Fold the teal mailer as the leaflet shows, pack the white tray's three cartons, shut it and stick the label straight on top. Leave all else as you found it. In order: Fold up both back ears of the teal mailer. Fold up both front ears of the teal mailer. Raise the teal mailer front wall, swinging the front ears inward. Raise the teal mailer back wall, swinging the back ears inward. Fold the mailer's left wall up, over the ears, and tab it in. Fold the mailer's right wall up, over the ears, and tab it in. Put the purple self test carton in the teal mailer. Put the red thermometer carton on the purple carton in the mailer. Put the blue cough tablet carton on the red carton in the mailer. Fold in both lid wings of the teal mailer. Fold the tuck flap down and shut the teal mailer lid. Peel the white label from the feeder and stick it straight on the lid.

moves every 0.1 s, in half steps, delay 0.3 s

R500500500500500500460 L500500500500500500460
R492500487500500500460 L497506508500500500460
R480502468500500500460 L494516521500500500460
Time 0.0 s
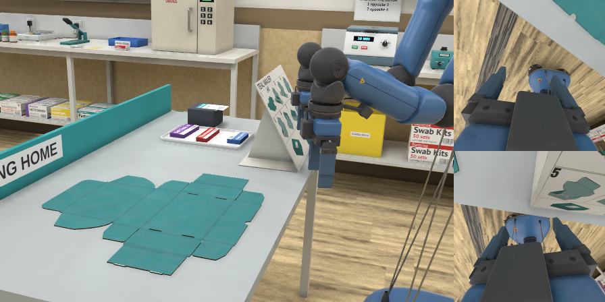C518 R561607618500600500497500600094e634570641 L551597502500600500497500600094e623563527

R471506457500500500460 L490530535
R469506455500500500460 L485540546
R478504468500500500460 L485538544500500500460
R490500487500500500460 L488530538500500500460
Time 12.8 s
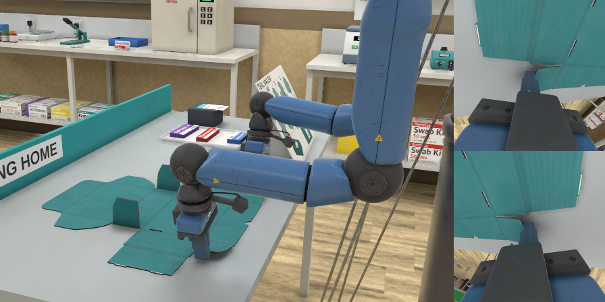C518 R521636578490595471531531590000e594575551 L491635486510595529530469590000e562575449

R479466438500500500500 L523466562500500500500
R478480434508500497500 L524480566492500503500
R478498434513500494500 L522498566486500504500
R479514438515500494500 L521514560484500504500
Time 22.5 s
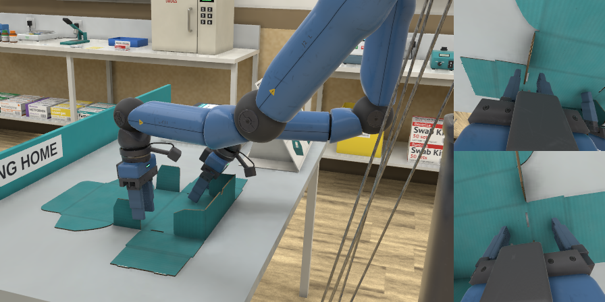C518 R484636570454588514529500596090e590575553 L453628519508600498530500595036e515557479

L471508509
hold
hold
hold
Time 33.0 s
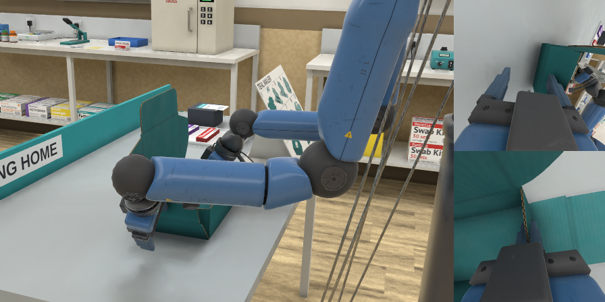C518 R485635570452587514531501595008e591575553 L466621490503573568522433571077e543573450

L518498564
L517504562498500500486
L510516553487500508500
L503526542476496515477
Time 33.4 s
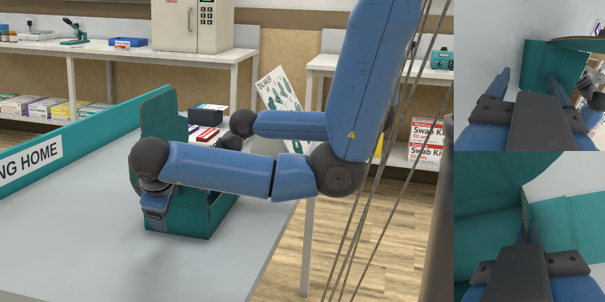C518 R485635570452587514530501595008e591575553 L471618505503573568522433571077e547574452

L495524525470494518500
L489520507468496518471
L486516500468496520500
L484516498468496520496
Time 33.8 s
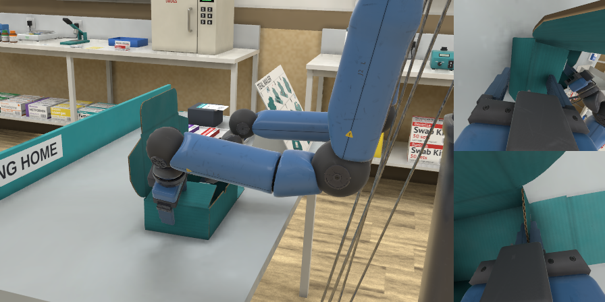C518 R485635570452587514530501595008e591575553 L473621516498580560525442577077e549574454

L482520500466496520500
L482522500469496524500
L480526502471496528500
L480530502475496527497
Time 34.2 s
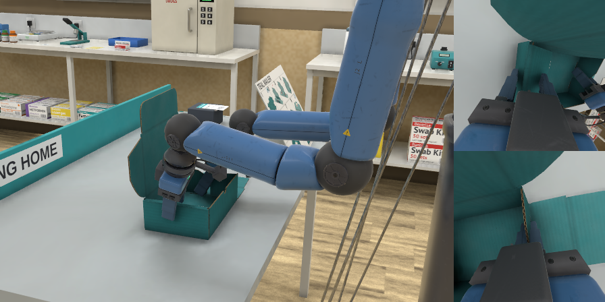C518 R485635570452587515531501595008e591575553 L472624517484591540529466589046e550574455

L478526503483498526500
L478522501490500521500
L484516498495500513500
L490508497499500506500
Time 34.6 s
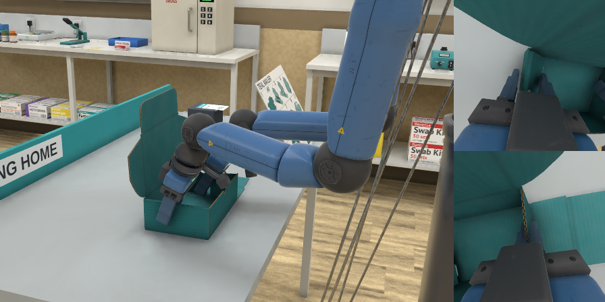C518 R485635570452587515531501595008e591575553 L468629518466592519530492595043e551574457

hold
hold
hold
L496502498500500500460
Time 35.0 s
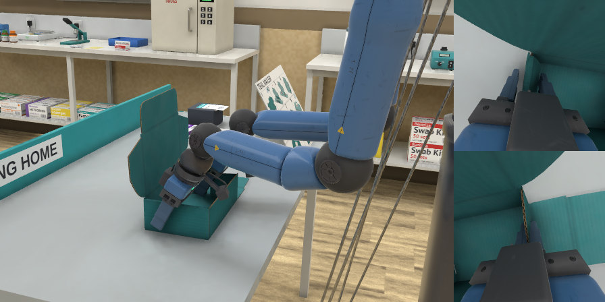C518 R485635570452587515531501595008e591575553 L465632518456588515531500595043e551574457

L496502496500500500460
L495502491500500500460
L492500487
L492500483498498500464
L492502483
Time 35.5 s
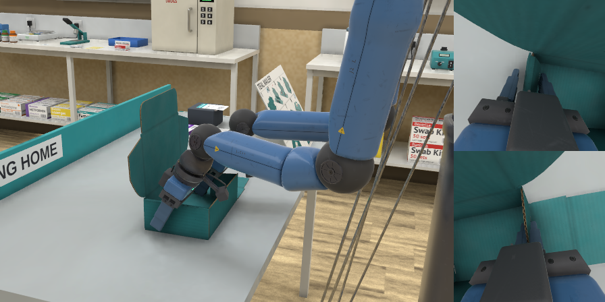C518 R485635570452587514531501595008e591575553 L465632517455588515531500595043e551574457

L494504487
hold
hold
hold
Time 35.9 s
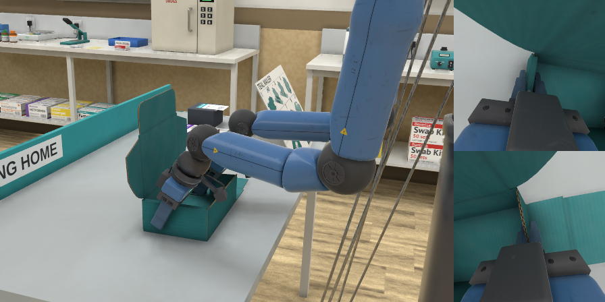C518 R484635570453587515531501595007e591575553 L464632515456588516530498595016e552574456

hold
hold
hold
hold
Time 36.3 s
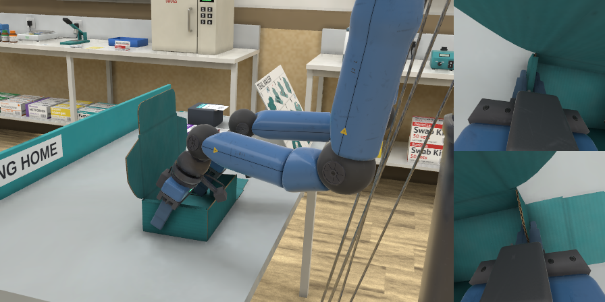C518 R484635570452587515531501595007e591575553 L464632515456588515530499595014e552574456

hold
L496510498498502500500
L496518502
L496524502
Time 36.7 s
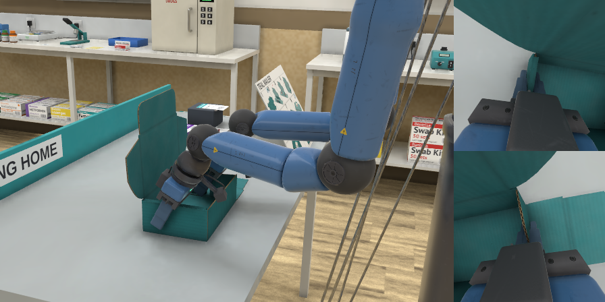C518 R484635570452587515531501595007e591575553 L464632514456588515530499595013e552574456

L496530504
L496534504
L496538504
L496538504
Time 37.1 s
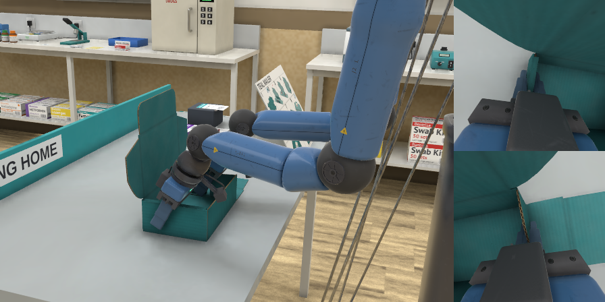C518 R485635570452587515531501595007e591575553 L464632515455588515530499595013e551574457

L498536504
L499534506
hold
hold
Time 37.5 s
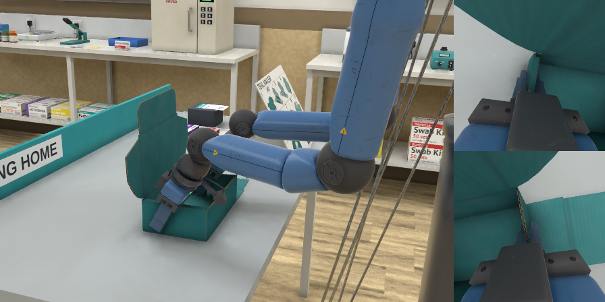C518 R485635570452587515531501595007e591575553 L463634515455588515530500595014e551574457

L497536506
L497538506
hold
hold
hold
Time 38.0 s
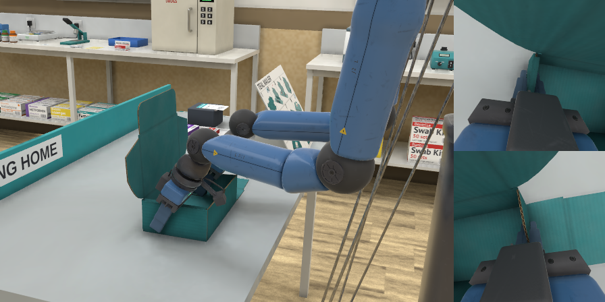C518 R485635570452587515531500595007e591575553 L463634515455588515530500595014e551574457

L497540506
L497540506
hold
hold
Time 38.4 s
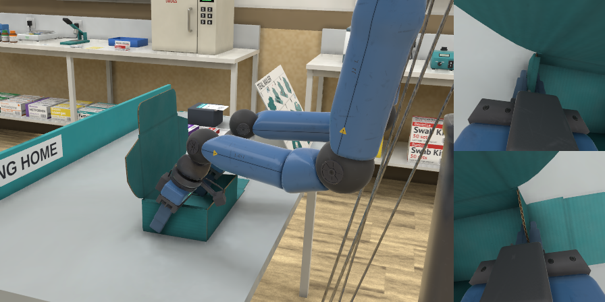C518 R485635570452587515531500595007e591575553 L463635515455588514530500595014e551574457

hold
R500508502500500500525 L500520504
R500502500 L504504504
R500500500 L506500503
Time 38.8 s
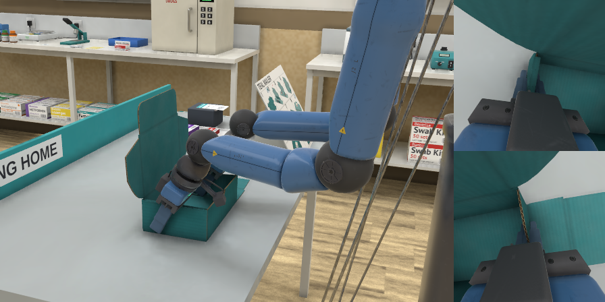C518 R485635570452587515531500595007e591575553 L463635515455588514530500595013e550574457

R500494500 L504498504
R506472497
R512444497500500500478
R520426500498500498500
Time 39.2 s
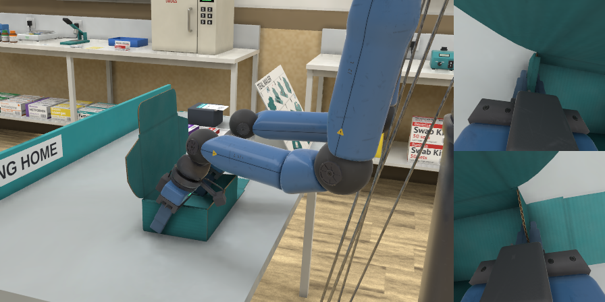C518 R485635570453587515531501595007e592575553 L464635515455588514530500595013e552574457

R525420509496500496500
R531434527487500489500 L497500492
R539454542476498483500 L493500479
R536474546474498483500 L488502463
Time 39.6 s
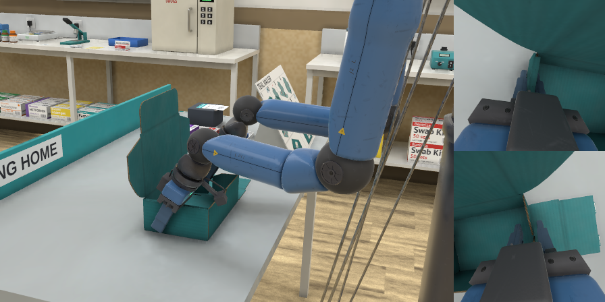C518 R488624569453587514531501595032e595575553 L464634515456588514531500595013e552574457

R527490543476498487500 L484502450
R519500540481496490500 L481500444
R510508535483496492500 L482500446
R508514533483498494500 L487500457
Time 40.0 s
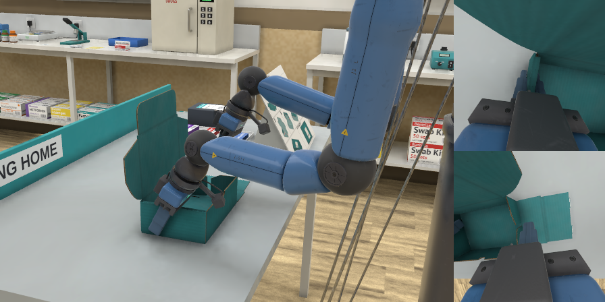C518 R495613577462592501531512594000e592575553 L463635511456588514531500595013e553574455

R506516534483498496500 L493500471
R506520532483498496500 L496500486502500500500
R505522530483498494500 L498500496504500500500
R505526528483498496500 L500500500506500499500
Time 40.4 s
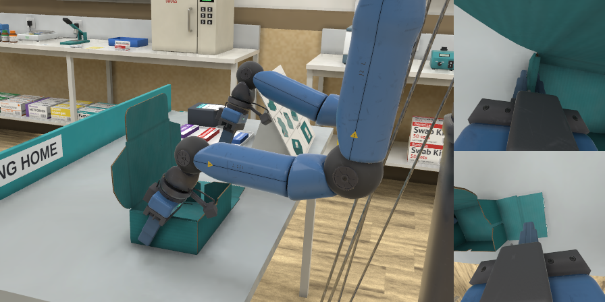C518 R498614585468594486529524593000e586575556 L459635499456588515531500595013e555574453

R505532524485498496500 L500500500508500497500
R504544516
R501554510 L500500500506498499500
R502556502 L500500500506500499500
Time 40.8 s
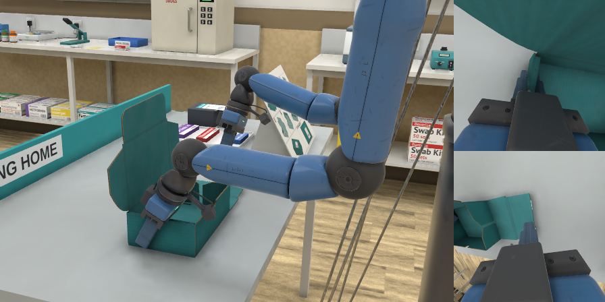C518 R499619592471592473529535589000e580574561 L458635497456588517531498595013e555575452

R500548498 L500500500504500500500
R500530498
hold
hold
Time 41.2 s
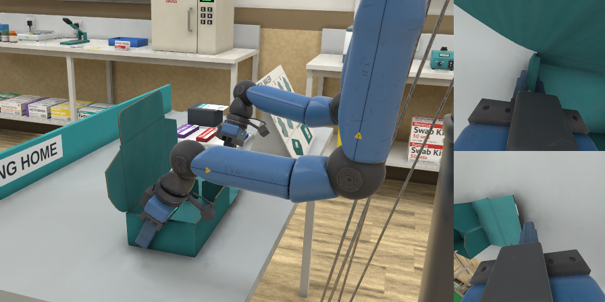C518 R500630594472591470529538588000e579573563 L458635497457588520531493595013e555575452

hold
hold
hold
L502498500
L504496498
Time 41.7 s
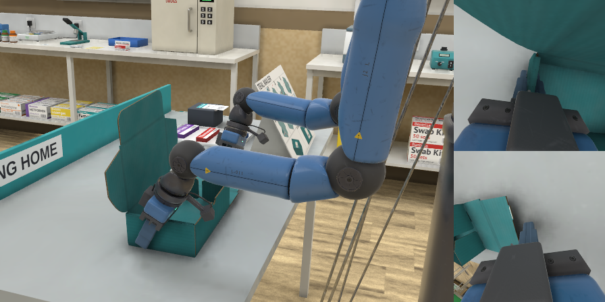C518 R500634594472591470529537588000e579573563 L458635497457588520530493595013e555575452

L504496498
hold
hold
R498500482
R494498464498500500500
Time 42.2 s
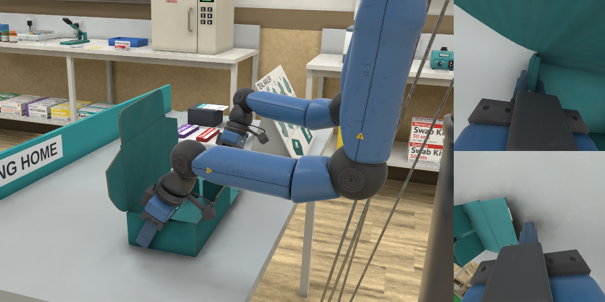C518 R500634594472591470529537588000e579573563 L459634497457588520530493595013e556575452

R492492463492500503500
R490482469485500506520
R491476473475500507500 L502498502498500500500
R491472473467500510540 L503498506498500500500
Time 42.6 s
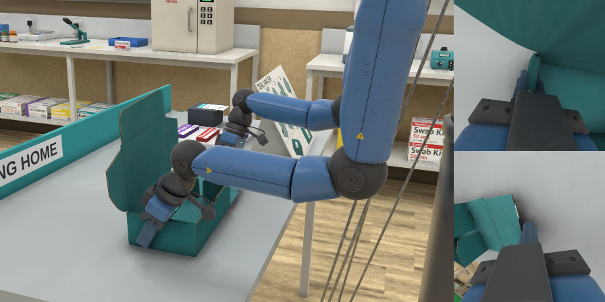C518 R499634589472591469529539588000e580574561 L459634497457588520530493595013e556575452

R491472471465500512540 L503498510500502500500
R488474467467500512540 L503498508500502500500
R488474467479500507540 L500498502496500500500
R490474465492500503540 L500500502496500500500
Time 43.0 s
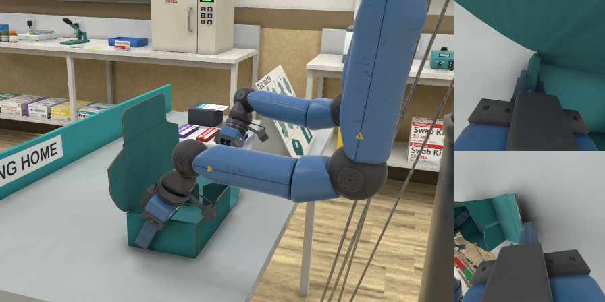C518 R497628584467581452526557578003e579574562 L459634496456588517530497595013e556575452

R486476453498500502540 L503506506
R484480446 L502512504
R481480442 L500510502
R479482438
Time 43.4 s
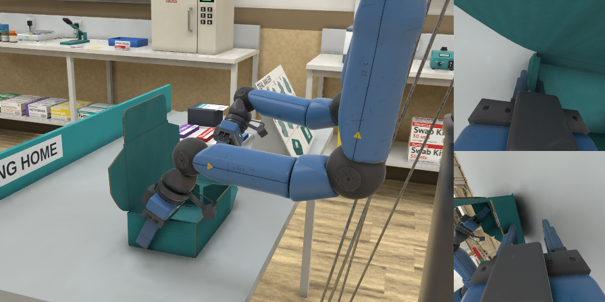C518 R495622577464573442523567571060e579573563 L459635497456589514531500595013e555574452

R476488434
R476492434
R476498436
R479504440502500500486
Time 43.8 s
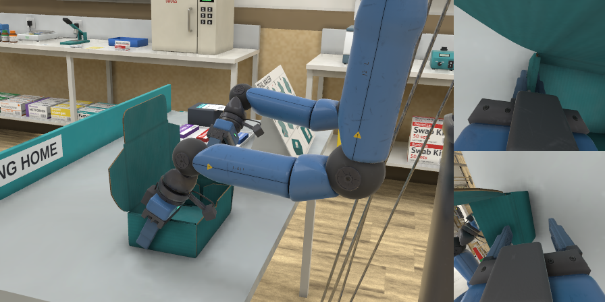C518 R491618563463573443523567571078e581574559 L459635497456589515531500595013e555574452

R478516450514502498500
R480526464528504497476
R484524486536506496500
R488520501538506496488
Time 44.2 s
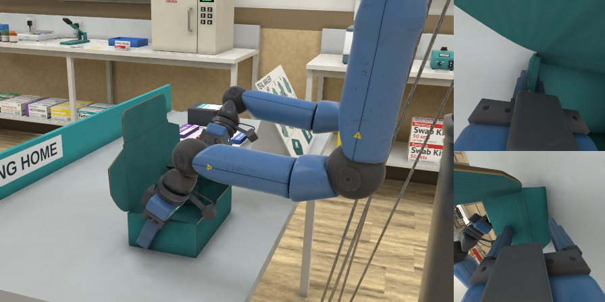C518 R486618550463575444523565572078e583574556 L459635497456589515531500595013e555574452

R489516507538504496500 L500510502500500502500
R487516508536504498494
R485518508536504500497
R485522508538502502500
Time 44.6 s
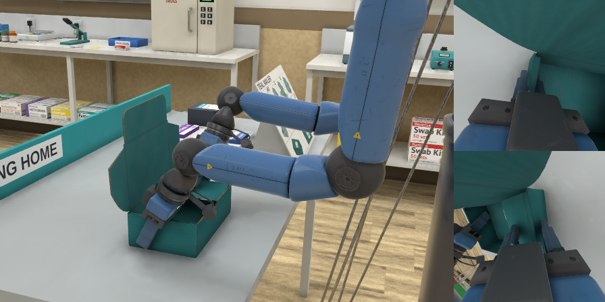C518 R483623547464588468528543586048e583574555 L459635497456589514530500595013e555574452

R485528508539502504500
R483530510535504508500
R481528512527502511500
R484524514520500512500
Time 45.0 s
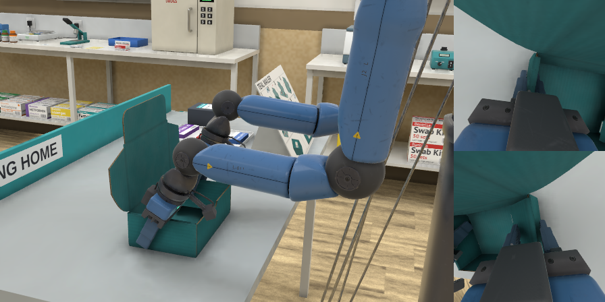C518 R480626548464593495530517594043e582574553 L459635497456589514530500595013e555574452

R489514511513500509497
R495506507
hold
hold
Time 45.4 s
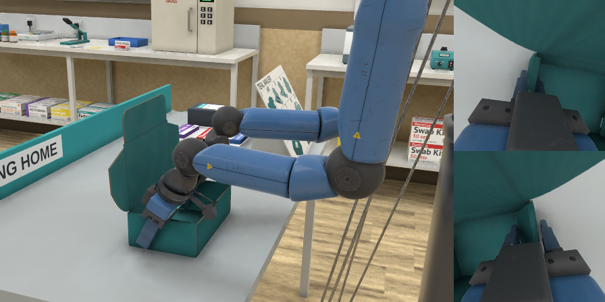C518 R477632550456589513530501595046e581574552 L459635497456589514530500595013e555574452

R498502502
hold
hold
hold
R500502504500502500460
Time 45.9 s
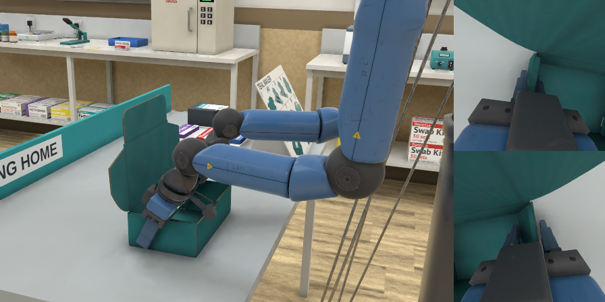C518 R477632550456589514530500595043e582574552 L459635497456589514530500595013e555574452

R501502506500502500460
R501502510502500500460
R502500514502500500461
R504500518
R506504519
R504504514
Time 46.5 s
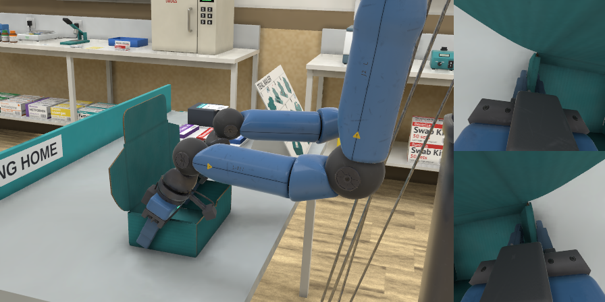C518 R477632551455588514531501595028e582574552 L459635497456589514531500595013e555574452

L500510496
hold
hold
R501504512
R504502516
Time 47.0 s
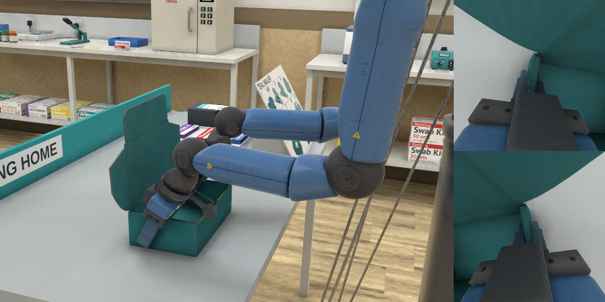C518 R478632553455588513531502595015e583574553 L459635498456589514531500595013e555574453

hold
hold
hold
hold
R500504504502500500512
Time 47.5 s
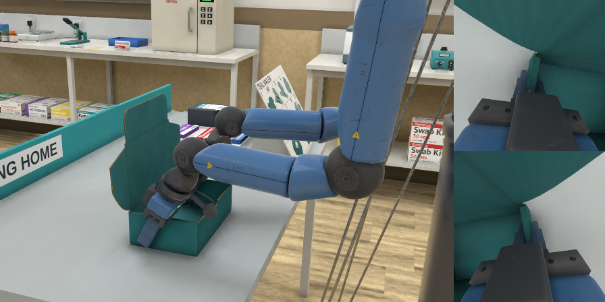C518 R478632554455588513531501595014e583574553 L459635498456589514531500595013e555574453

R498506496
R497508494
R497510494
hold
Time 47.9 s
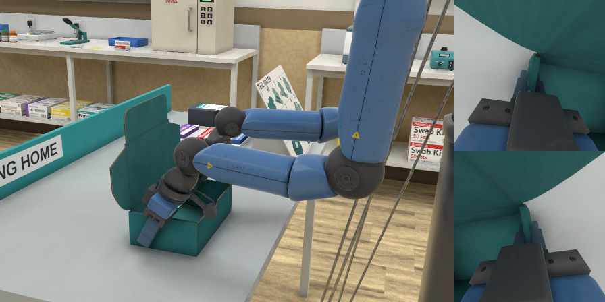C518 R478632554455588514531501595013e583574553 L459635498456589514531500595013e555574453

R496500498500500500474
R498500502
R501500506
R501500510
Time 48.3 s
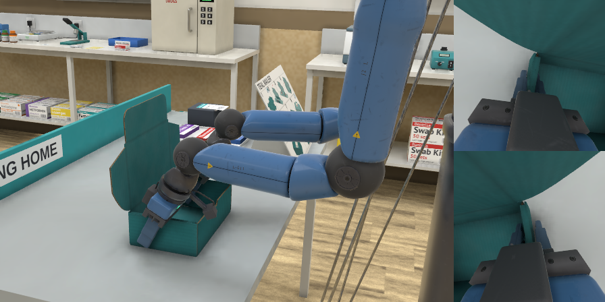C518 R477633553455588514531500595026e583574553 L459635498456589514530500595013e555575453

R504502514
hold
hold
hold
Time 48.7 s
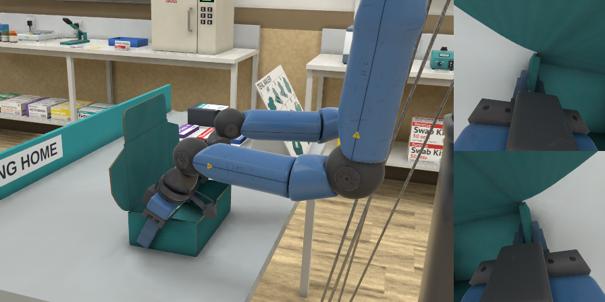C518 R477633553455588513531502595015e583574553 L459635498456589514530500595013e555574452

R500504504 L499504492500500500521
R498508498 L497500492
R496514496
R496520498 L500494496
R496524498 L506474497
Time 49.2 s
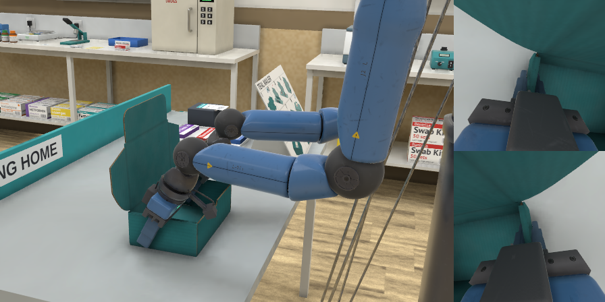C518 R477633554455588514531500595013e583574553 L459635498456589514530500595013e555574453

R496530496 L508448497
R496532496 L511426493
R496534498 L512416482
L499428454
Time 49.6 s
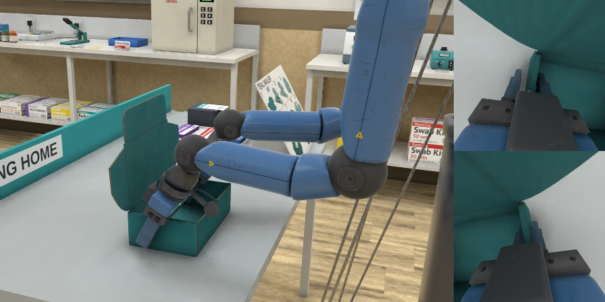C518 R477633553455588514531500595014e582574553 L460632497456589514530500595034e556574452

L485448427
L479466426
L481478440
L486490467
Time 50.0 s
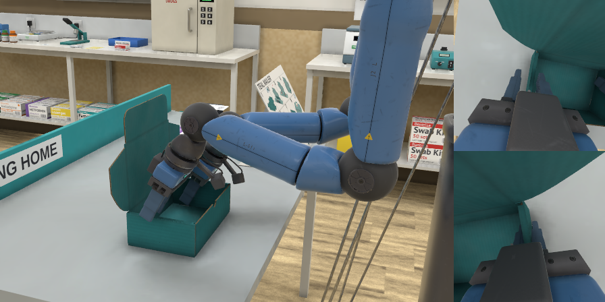C518 R477634553455588514531500595013e581574553 L462614491456589514530500595034e559575450

L491498491
hold
hold
hold
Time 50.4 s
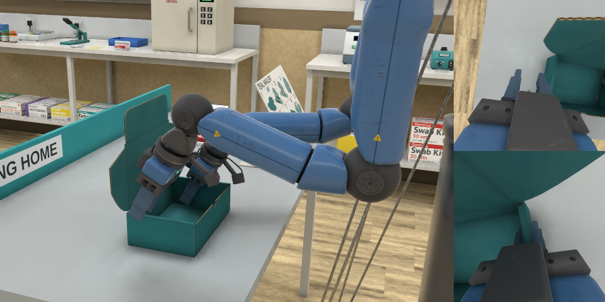C518 R477634553455588515531500595013e582574553 L460608478456589515530500595034e560575450

hold
L494504501
L490506501
hold
L492504503
hold
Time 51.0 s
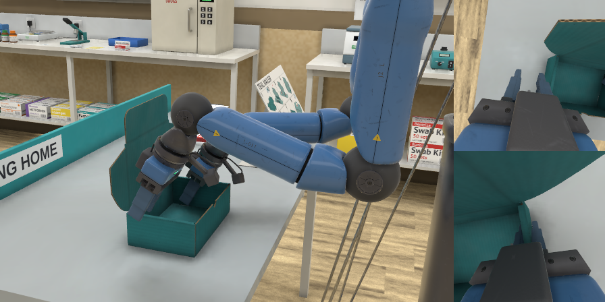C518 R477634553455588515531500595013e582574553 L460608478456589514530500595034e560575450

hold
R500514498
R504502498
R507500505
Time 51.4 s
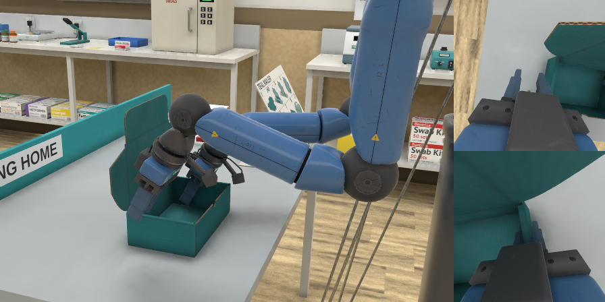C518 R477634553455588515531500595013e582574553 L459609479456589514530500595034e559575450

R508500515
R513500529
R517500540
R515500545
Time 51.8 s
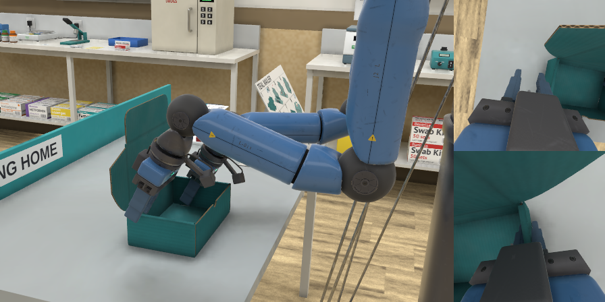C518 R477634553455588514531500595013e583575553 L458609479456589514530500595034e559575450

R511500543
R508500533
R509500523
hold
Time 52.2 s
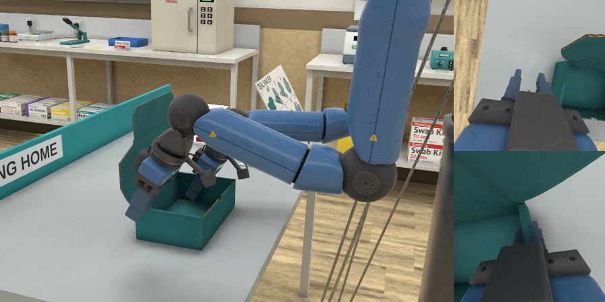C518 R480634562455588514531500595013e586575553 L458609479456589514530500595034e559575450

R502500502
hold
hold
hold
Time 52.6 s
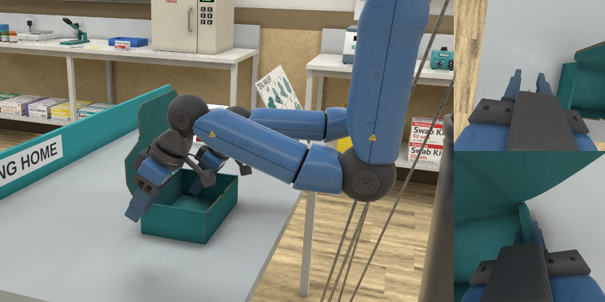C518 R482634567455588514531500595013e588575554 L458609479456589514530500595034e559575450

R500500500
R500500500500500500521
hold
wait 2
R504486500
